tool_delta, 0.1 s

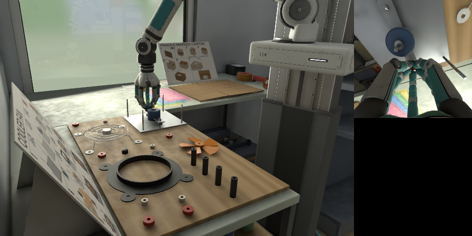R -123 357 1172, 0 100 0, -69 0 73, 14, tips 0 -14 147, 13 -5 146, 8 12 147, -10 13 147, -12 -4 146. Base. Camera 1243, 0 33 94, 100 -1 0

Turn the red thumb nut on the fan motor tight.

R500498507500500555499t500500500i510498505m500500500r501499499l490497505 B500500500
